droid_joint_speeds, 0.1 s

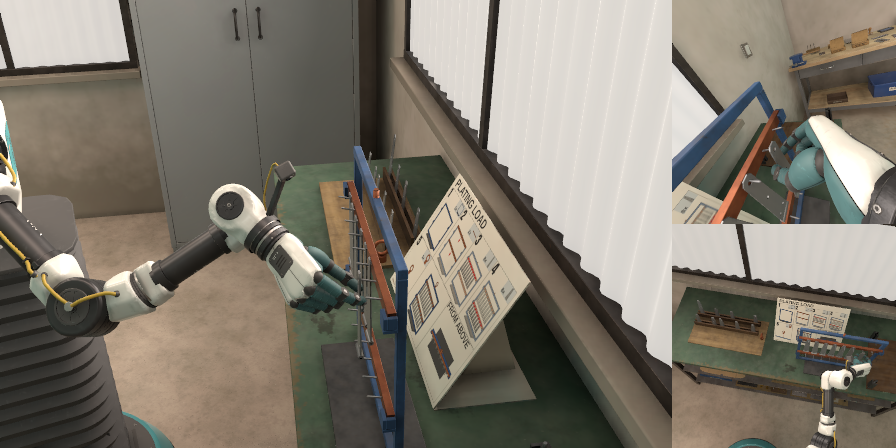R joints 36 47 84 -4 -75 115, 553 -665 1097, 79 -24 -56, -29 -96 1, 8, tips 16 30 124, 15 63 126, 7 44 67, -10 41 59, -22 41 54. Torso joints 315. Base. Camera 233 -1423 1681, 31 81 -49, 93 -38 -3

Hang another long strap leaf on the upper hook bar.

[0.13, -0.10, -0.16, -0.09, 0.08, -0.07, 1.00, 0.000, 0.000, 0.000, 0.000, 0.000, 0.000, 0.000, 0.000, 0.000, 0.000, 0.000, 0.000, 0.000, 0.000, 0.000, 0.000, 0.000, 0.000, 0.00]
